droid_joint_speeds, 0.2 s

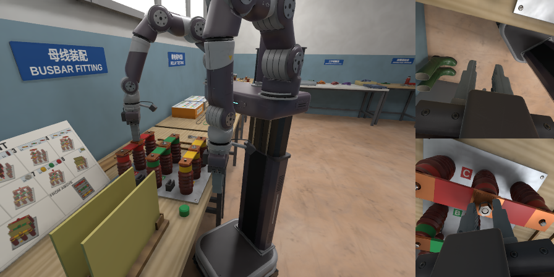R joints 3 43 27 88 0 22 14, 466 -211 1020, 0 0 -100, -30 -95 0, 25. L joints 8 33 42 109 4 -4 -56, 324 227 983, 0 0 -100, -70 -72 0, 27. Torso joints 917. Base. Camera 618 631 1351, -49 -78 -39, -85 53 1

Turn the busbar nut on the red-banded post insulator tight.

[0.00, 0.00, 0.01, -0.01, -0.01, 0.00, -2.16, 0.73, 0.00, 0.00, 0.00, 0.00, 0.00, 0.00, 0.00, 0.71, 0.000, 0.000, 0.000, 0.00]
